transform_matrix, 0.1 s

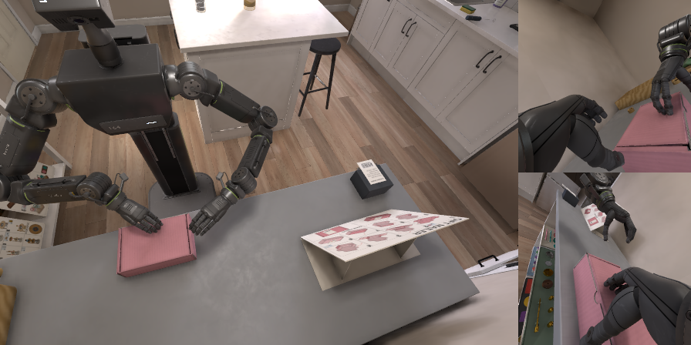R 390 -21 896, 12 13 -98, 64 75 18, 81, tips 13 -8 104, 18 85 105, 3 88 105, -11 86 102, -23 83 88. L 470 149 959, 26 -61 -75, -52 56 -64, 58, tips 13 -5 104, 18 -75 105, 3 -75 105, -10 -76 102, -23 -76 92. Base. Camera 771 217 1689, -51 20 -84, 27 96 7
right matrix: -0.757 0.643 0.115 0.390 0.653 0.745 0.134 -0.021 0.001 0.177 -0.984 0.896; gripper: 0.081; thumb: 0.013 -0.008 0.104; index: 0.018 0.085 0.105; middle: 0.003 0.088 0.105; ring: -0.011 0.086 0.102; little: -0.023 0.083 0.088
left matrix: -0.813 -0.520 0.262 0.470 -0.556 0.562 -0.612 0.149 0.171 -0.643 -0.746 0.959; gripper: 0.058; thumb: 0.013 -0.005 0.104; index: 0.018 -0.075 0.105; middle: 0.003 -0.075 0.105; ring: -0.010 -0.076 0.102; little: -0.023 -0.076 0.092
base: 0.000 0.000 0.000

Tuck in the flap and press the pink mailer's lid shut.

right matrix: -0.758 0.642 0.112 0.389 0.652 0.747 0.131 -0.021 0.000 0.172 -0.985 0.890; gripper: 0.080; thumb: 0.012 -0.007 0.104; index: 0.018 0.084 0.106; middle: 0.003 0.086 0.105; ring: -0.011 0.087 0.102; little: -0.024 0.086 0.087
left matrix: -0.756 -0.605 0.250 0.479 -0.642 0.610 -0.465 0.176 0.129 -0.512 -0.849 0.960; gripper: 0.059; thumb: 0.012 -0.004 0.104; middle: 0.003 -0.076 0.105; little: -0.024 -0.077 0.091
